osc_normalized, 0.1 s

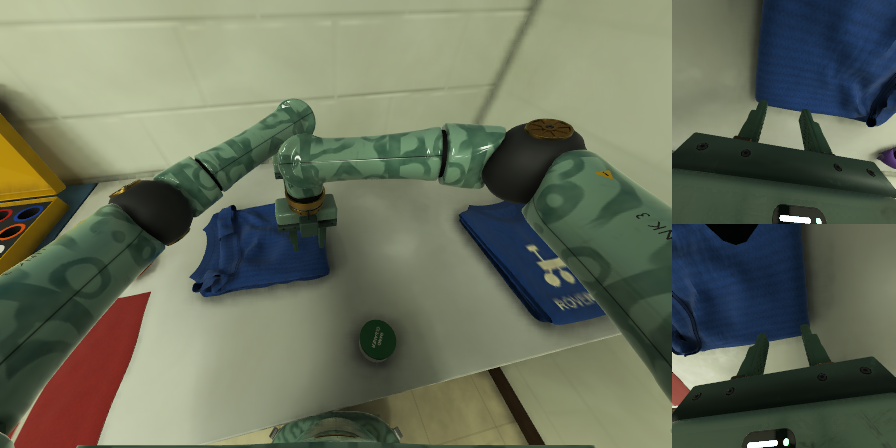R 472 61 897, -1 5 -100, 20 -98 -5, 46. L 652 102 896, 15 10 -98, -22 97 6, 46. Base. Head 0 49. Camera 174 0 1301, 66 0 -75, 0 -100 0

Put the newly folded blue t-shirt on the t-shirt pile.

[0.023, -0.036, -0.061, 0.012, 0.000, 0.000, 0.17, 0.008, -0.036, -0.059, 0.008, 0.023, 0.001, 0.17, 0.000, 0.000, 0.000, 0.000, 0.000]
